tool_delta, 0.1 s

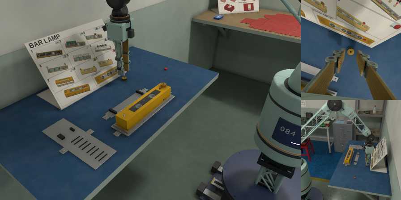R -133 561 1067, 0 100 0, 36 0 93, 39. Base. Camera 1408, 0 58 82, 100 0 0

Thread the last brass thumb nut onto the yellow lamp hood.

R500500518499500501500 B500500500
